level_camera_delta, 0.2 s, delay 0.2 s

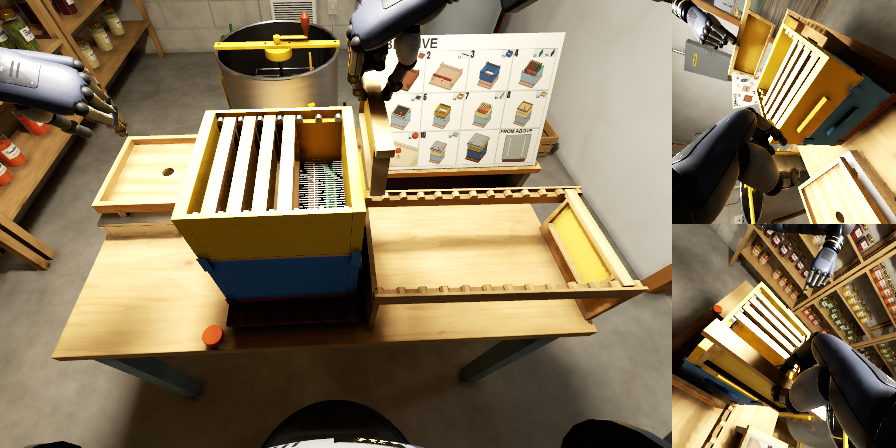R 53 243 400, 0 99 17, -100 1 -4, 7, tips 15 31 124, 15 63 125, 6 45 64, -10 42 56, -22 42 51. L -352 301 392, -2 90 43, -100 0 -5, 22, tips 15 -21 124, 15 -73 126, 6 -44 74, -10 -40 66, -22 -39 59. Base. Camera 703, 0 81 59, 100 0 0

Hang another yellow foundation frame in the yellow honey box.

R414502508501499500493t502520493i503480492m500500500r500500500l500500500 L500500500500500500500t500500500i500500500m500500500r500500500l500500500 B500500500
